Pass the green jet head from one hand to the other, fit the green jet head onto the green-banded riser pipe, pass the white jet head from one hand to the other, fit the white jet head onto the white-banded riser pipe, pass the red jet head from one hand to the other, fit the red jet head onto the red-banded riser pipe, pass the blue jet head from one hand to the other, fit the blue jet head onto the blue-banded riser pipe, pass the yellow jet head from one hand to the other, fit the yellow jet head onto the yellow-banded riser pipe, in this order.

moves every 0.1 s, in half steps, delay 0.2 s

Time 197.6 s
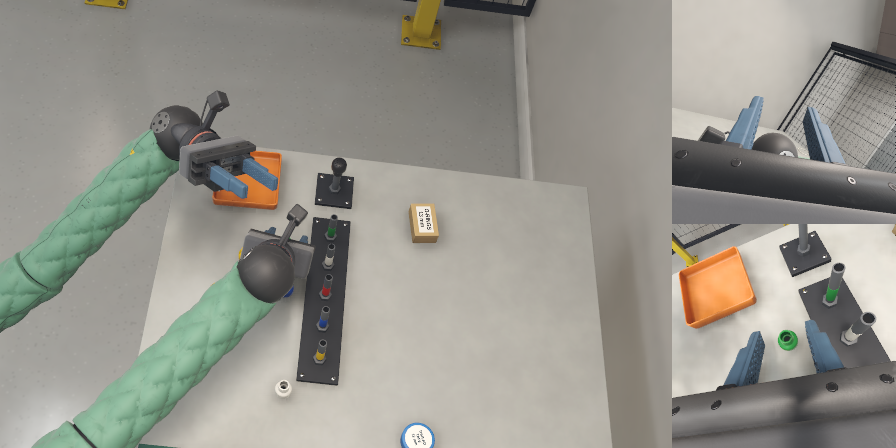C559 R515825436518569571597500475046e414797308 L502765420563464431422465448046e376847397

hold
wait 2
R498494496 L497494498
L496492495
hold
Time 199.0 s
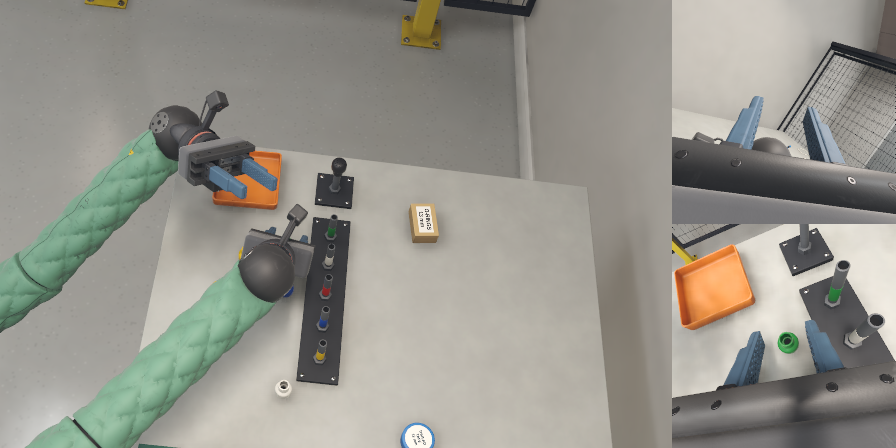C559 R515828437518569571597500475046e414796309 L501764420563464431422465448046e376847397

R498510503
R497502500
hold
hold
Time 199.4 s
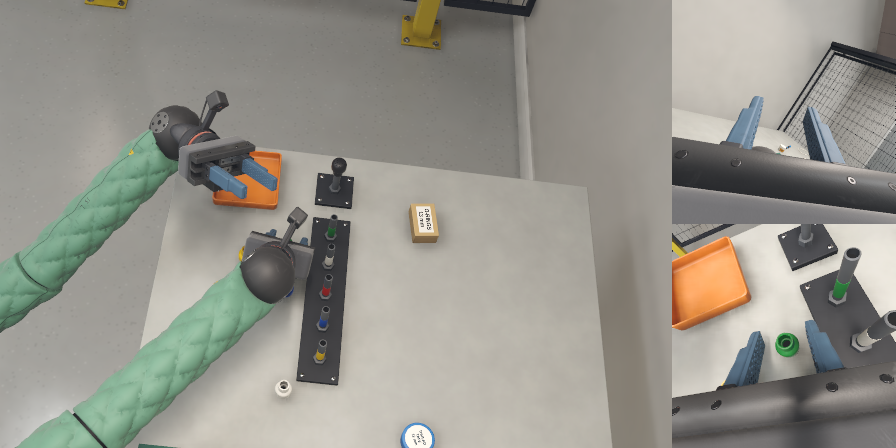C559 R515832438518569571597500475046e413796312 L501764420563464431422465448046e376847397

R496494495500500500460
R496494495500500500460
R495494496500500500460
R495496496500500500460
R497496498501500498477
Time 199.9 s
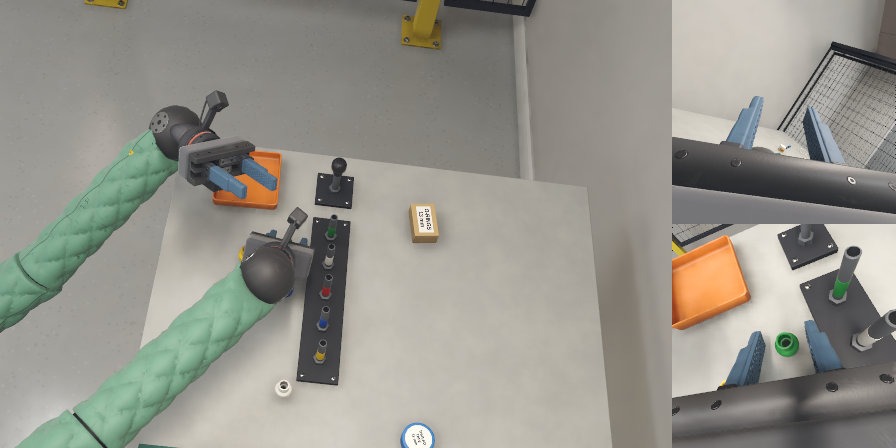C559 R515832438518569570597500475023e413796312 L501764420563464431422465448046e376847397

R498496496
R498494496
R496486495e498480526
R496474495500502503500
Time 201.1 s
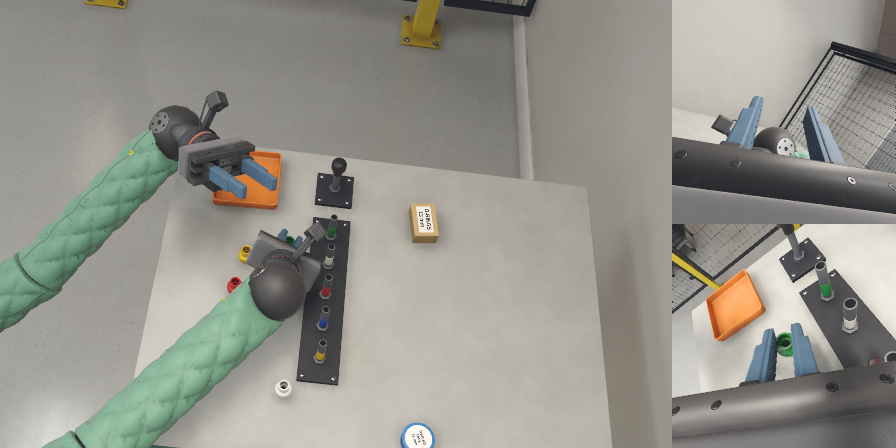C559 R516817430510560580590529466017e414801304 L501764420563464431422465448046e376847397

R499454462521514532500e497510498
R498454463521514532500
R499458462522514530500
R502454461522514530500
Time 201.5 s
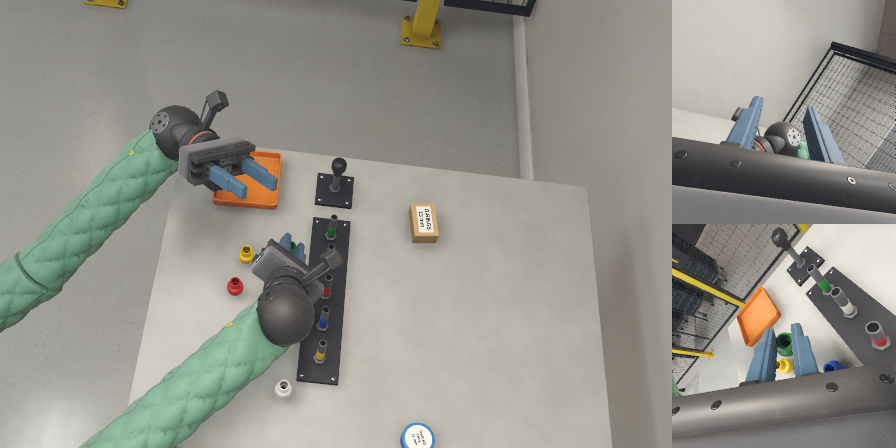C559 R516809423506549587577553464017e413806300 L501764420563464431422465448046e376848397

R501456460521512532500
R501454463521512532500
R502454461521514532500
R501456463521514532500
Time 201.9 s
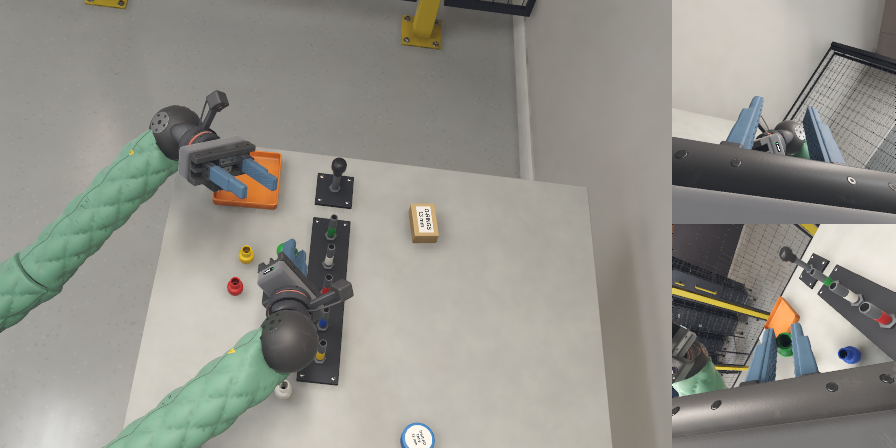C559 R517800415505537593559574467017e411811296 L501764420563464431422465448046e376848397

R502454461521514532500
R502456461522514530500e488512506
R504456460522514530500
R502454461521514532500e496510489 L498496496
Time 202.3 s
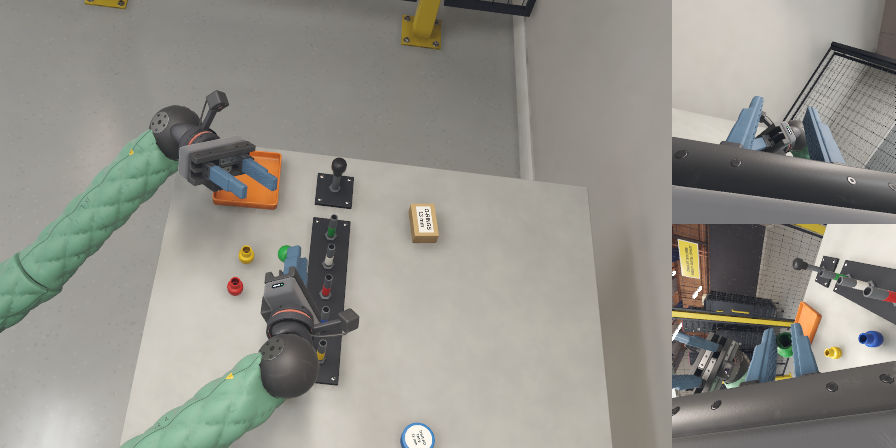C559 R518792407508525597537589474017e408816294 L501764420563464431422465448046e376847397

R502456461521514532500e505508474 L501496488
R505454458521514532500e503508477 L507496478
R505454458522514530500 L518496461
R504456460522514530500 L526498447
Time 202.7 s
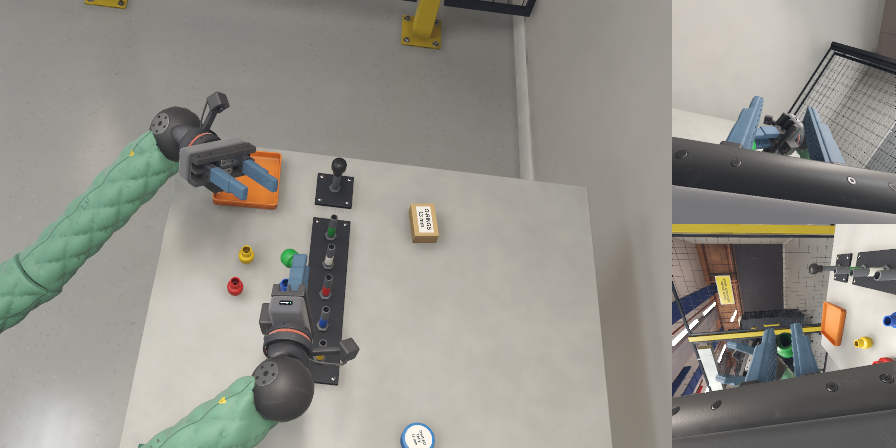C559 R519784400514513598514598485017e407821289 L502764418563464431422465448046e377847396

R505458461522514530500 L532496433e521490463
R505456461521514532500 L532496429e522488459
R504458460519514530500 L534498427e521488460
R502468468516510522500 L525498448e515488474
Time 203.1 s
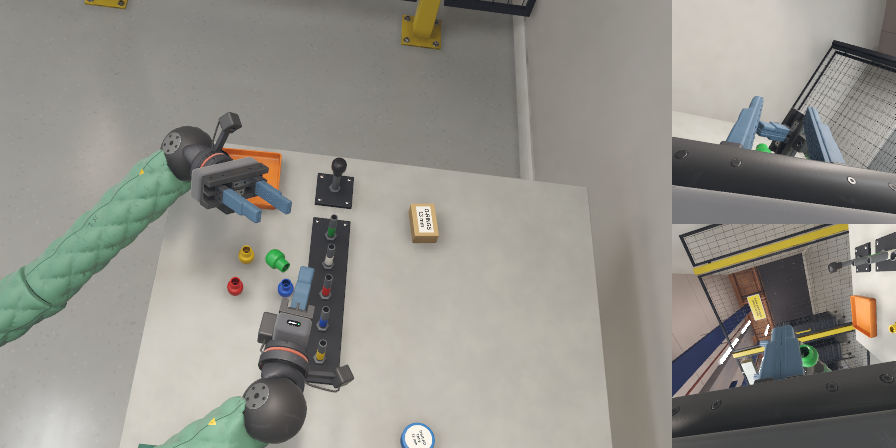C559 R521775392522502597491600500000e403825288 L509764406563464431422465448046e379846389

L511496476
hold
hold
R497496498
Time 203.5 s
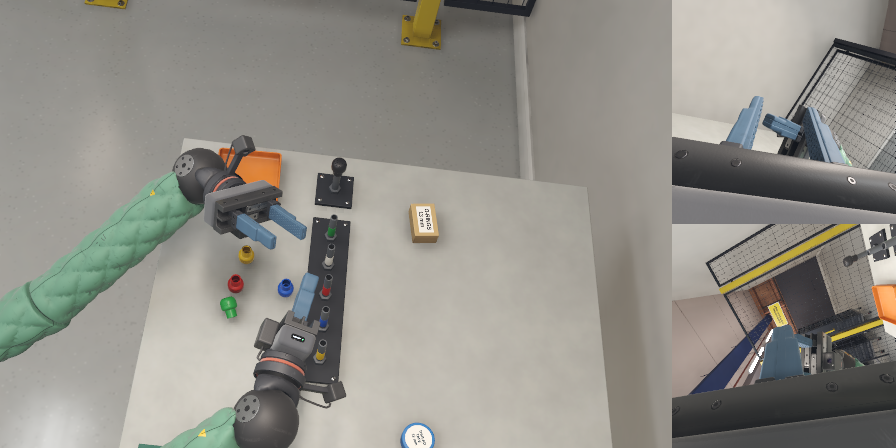C559 R521772388527498596481598507000e402827289 L512764399563464431422465448046e381845386

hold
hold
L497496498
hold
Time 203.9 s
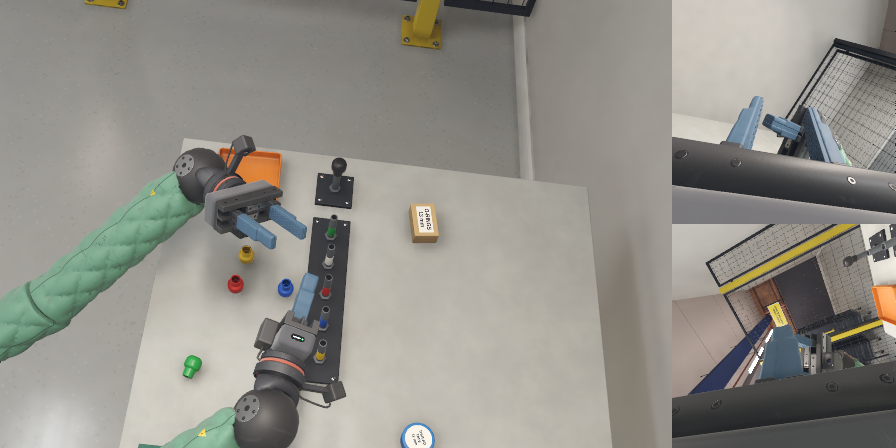C559 R521772388527498596481598507000e402827289 L513764399563464431422465448046e381845386

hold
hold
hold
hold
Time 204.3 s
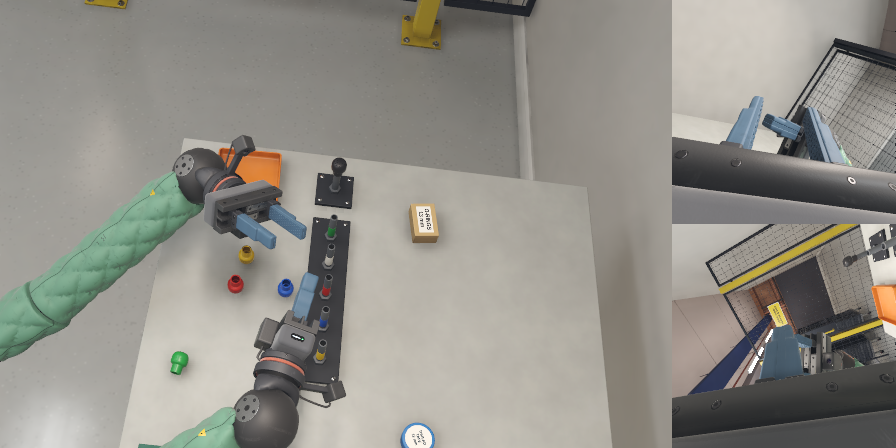C559 R521772388526498596481598507000e402827289 L512764399563464431422465448046e381846386

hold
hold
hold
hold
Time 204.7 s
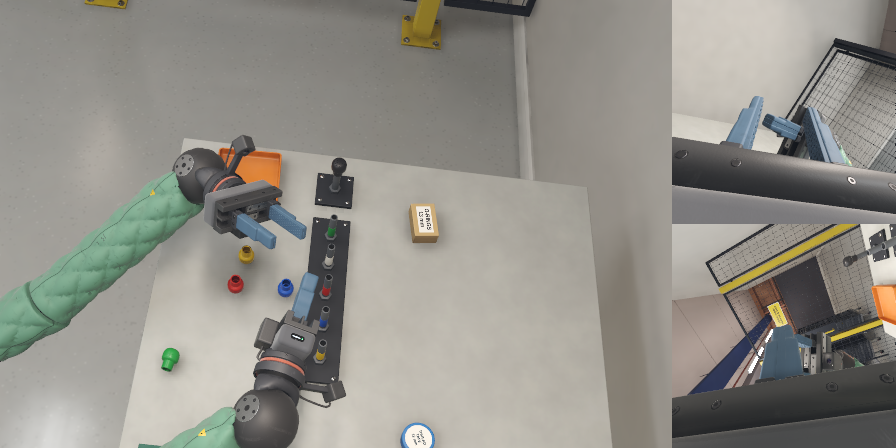C559 R521772388526498596481598507000e402827289 L512764399563464431422465448046e381846386

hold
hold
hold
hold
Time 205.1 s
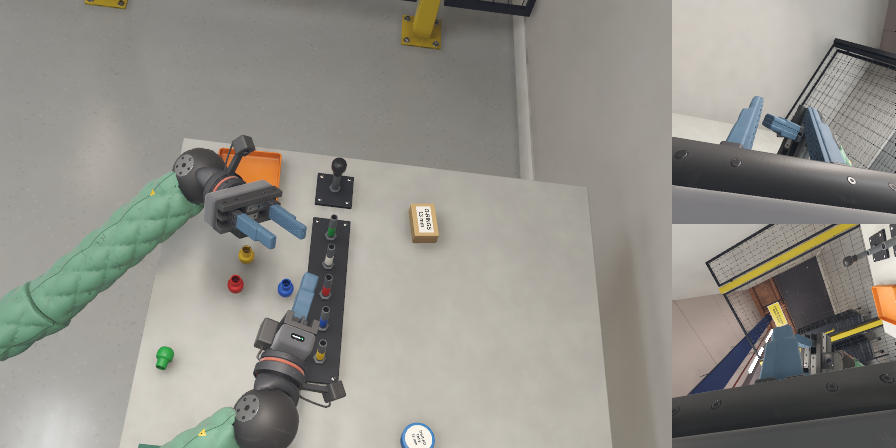C559 R521772388526498596481598507000e402827289 L512764399563464431422465448046e381846386

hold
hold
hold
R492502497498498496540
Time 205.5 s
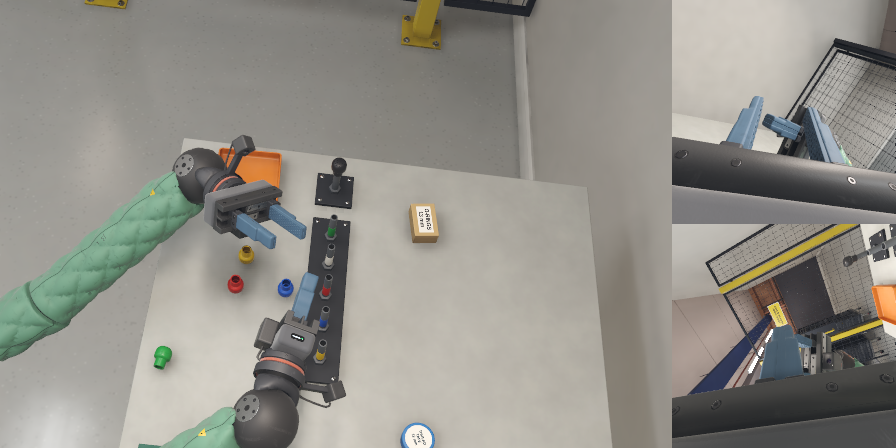C559 R521772388526498596481598507000e402827289 L512764399563464431422465448046e381846386

R485508496493494492540
R474516495487490485540
R465522493482486478534
R459530491480484474500
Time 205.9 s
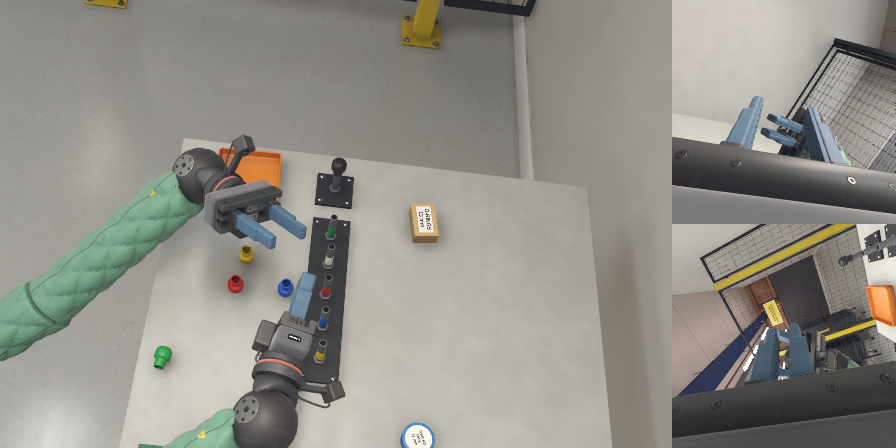C559 R519774388523501597487599502034e402827286 L512764399563464431422465448046e381846386

R456532491479482471500
R456534491479482471500
R455532493478482473500
R456534491477482472500e510496475
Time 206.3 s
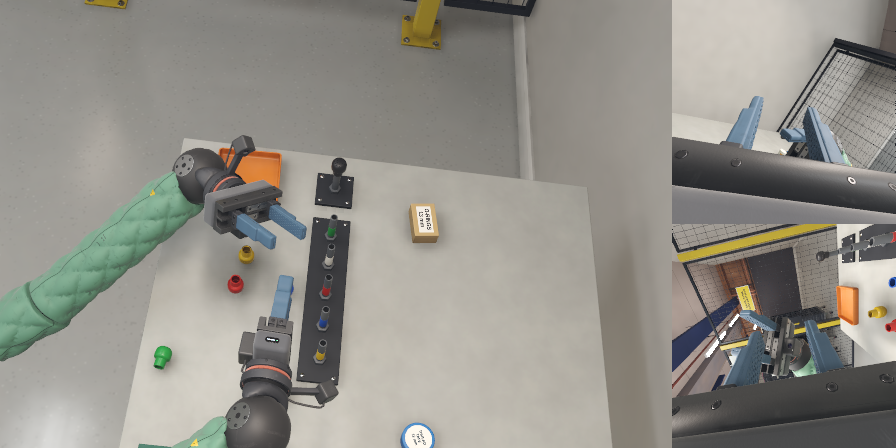C559 R510781387513512598507599487046e403829279 L512764399563464431422465448046e381846386

R456534491477480472500
R457534490477482472500
R457532490477482472500
R457534490477482472500
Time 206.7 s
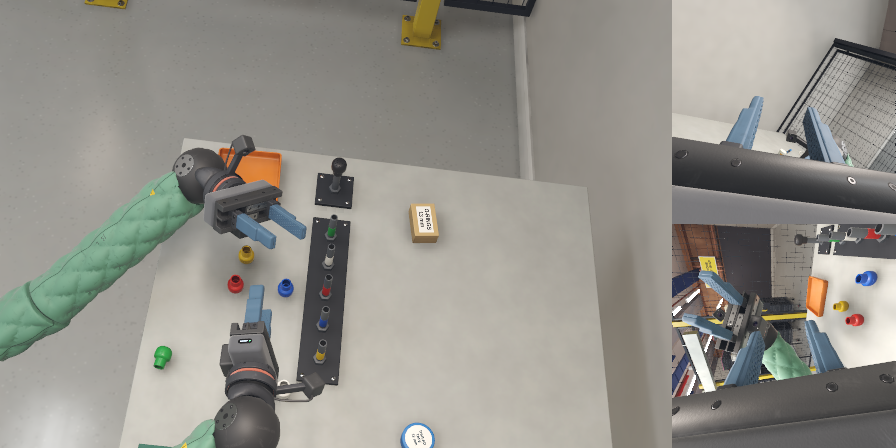C559 R502789385504526596529592473046e403830272 L512764399563464431422465448046e381846386

R457532490478482473500
R457534490478482473500
R457534490477480472500e507494478
R460534489477480472500
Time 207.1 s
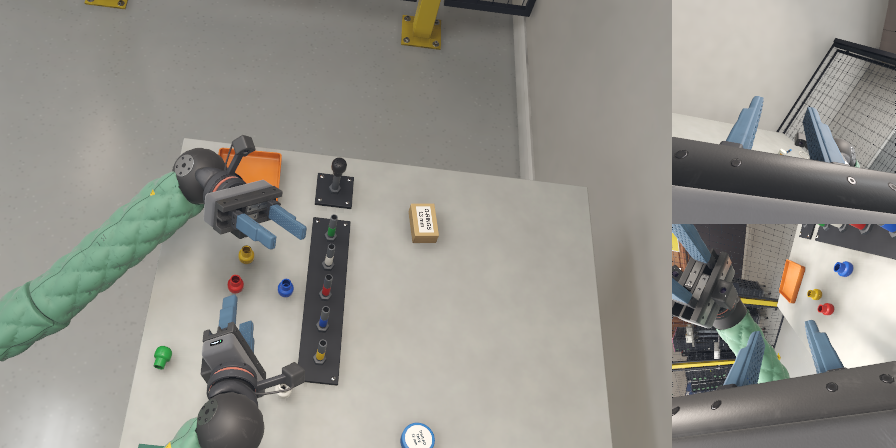C559 R493796384500541591550579465046e404830264 L512764399563464431422465448046e381846386

R459534488477482472500
R460534489478482473500
R460532489478482473500
R460532489477482472500
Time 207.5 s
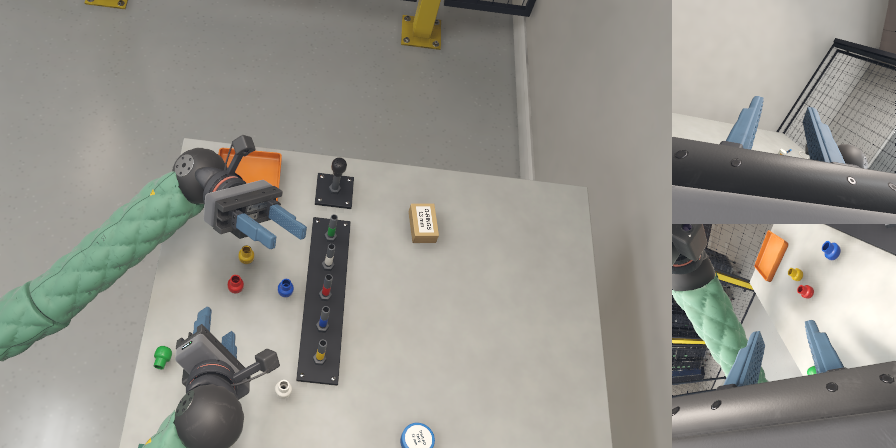C559 R486804382498556583569561461046e405830258 L512764399563464431422465448046e381846386

R461532488477482472500
R461532488477482472500
R461532488478482473500
R461534488477482472500e503494480
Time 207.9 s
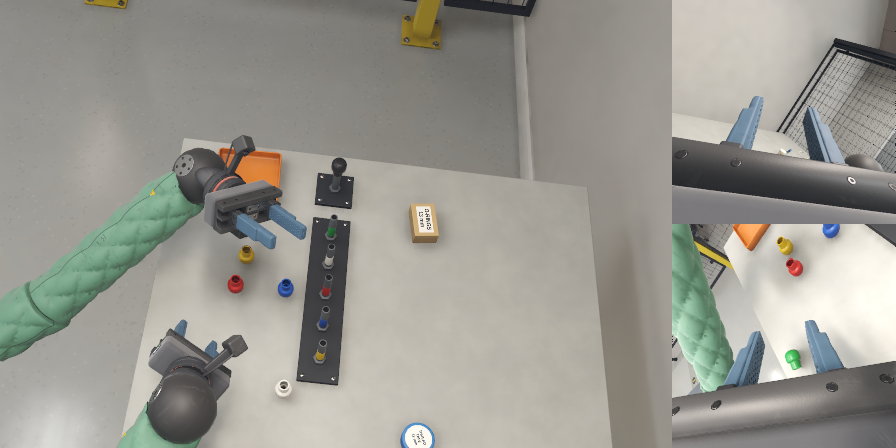C559 R478811380501569573584539462046e406828251 L512764399563464431422465448046e381846386

R461534488478482473500
R463532489478482473500
R461534488478482473500
R463538489482486478500
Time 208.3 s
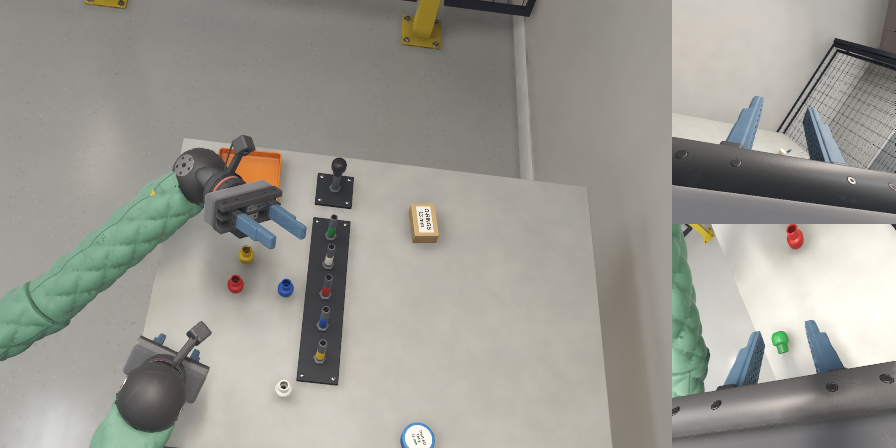C559 R471819378507578562594516469046e407827246 L512764399563464431422465448046e381845386

R467542490487490485500
R475538493492494491500
R481526495
R490514497
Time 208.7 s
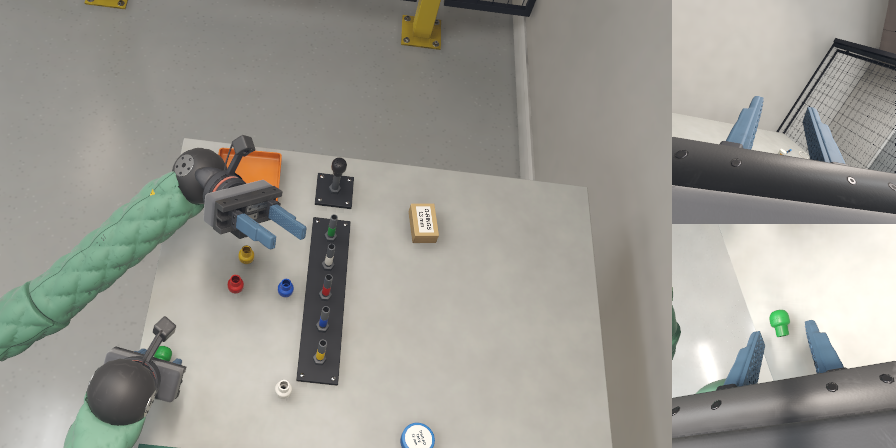C559 R464827376513583554597501476046e406827241 L512764399563464431422465448046e381845386

hold
hold
R497496498
R497498498
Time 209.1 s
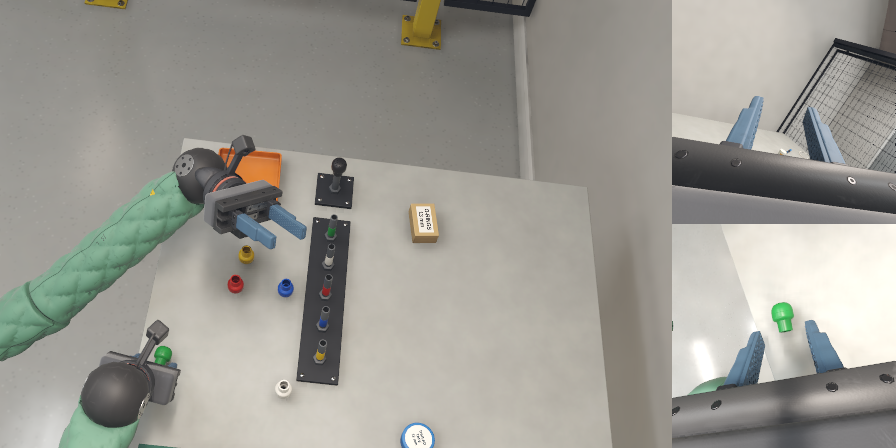C559 R463830376513583554597501476046e405828241 L512764399563464431422465448046e381845386

R498506499
R500516503501498498500
R501526506
R501532508e487516513
R501524506
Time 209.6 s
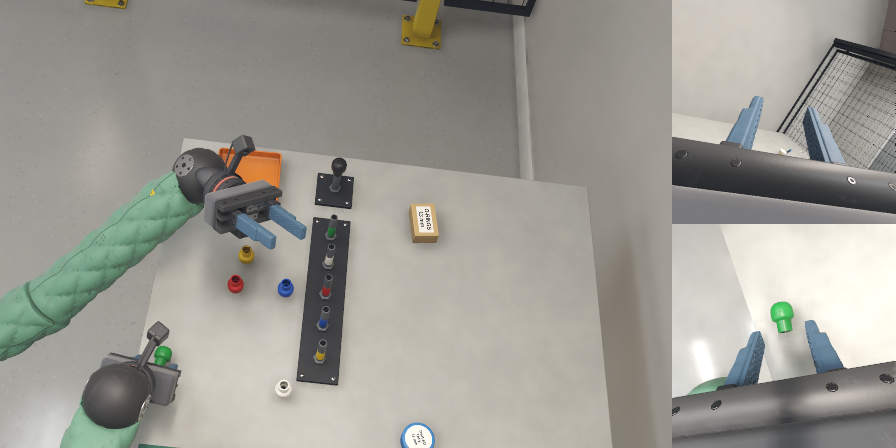C559 R464833377513583554597500477046e404829241 L512764399563464431422465448046e381845386

R499516504
hold
hold
hold
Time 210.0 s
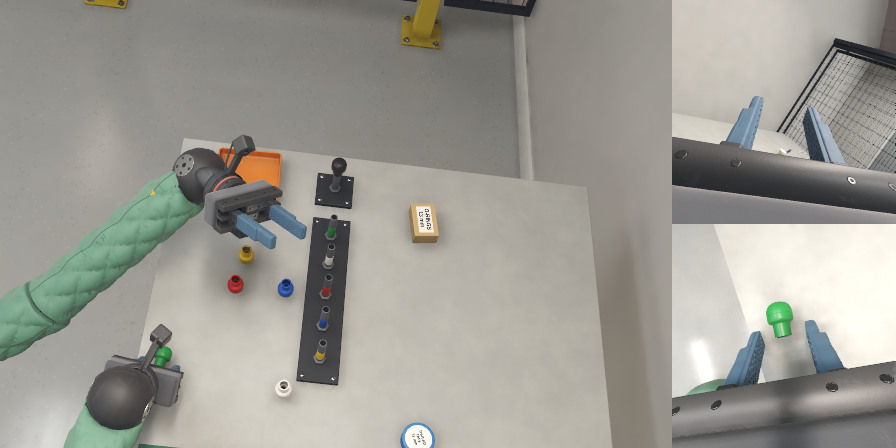C559 R464838378513583554597500477046e402831242 L512764399563464431422465448046e381845386

R497498498500500500460
R497498498500500500460
R498496499500500500460
R500496497500500500479
hold
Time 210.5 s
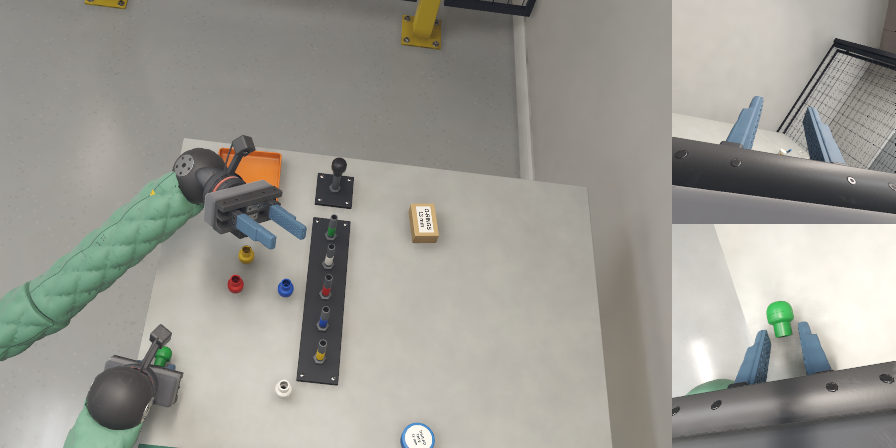C559 R464838378513583554597500477017e402831242 L512764399563464431422465448046e381845386

hold
R498490499
R500480500501498498500
R509462502503496500500
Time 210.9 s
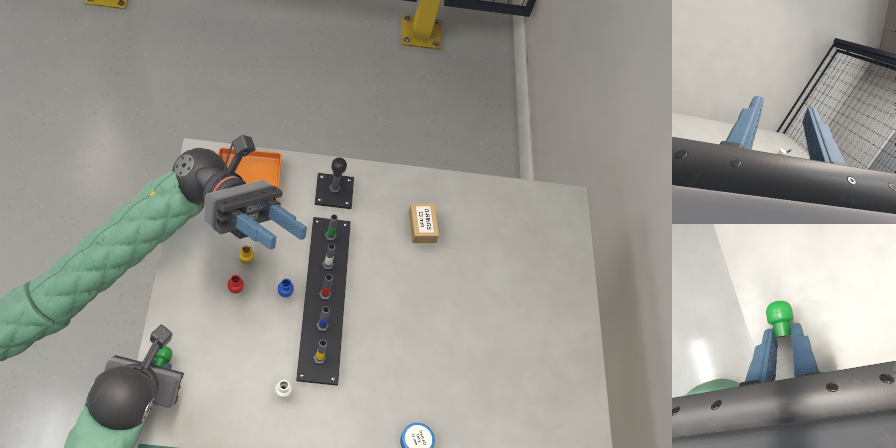C559 R464838378513583554597500477017e403831242 L512764399563464431422465448046e381845386

R524442506504492498500
R541424512506488499500
R558412517508482499500e545450537
R566410519511478499500e544448544
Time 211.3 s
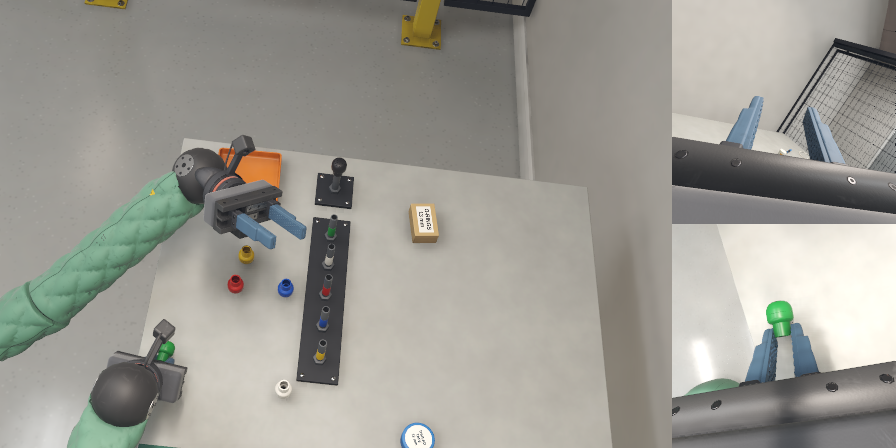C559 R468829379511582556598500481017e408826244 L512764399563464431422465448046e381845386

R572408521512478497500
R572408521512478497500
R571408520512478497500
R572406518512476497500
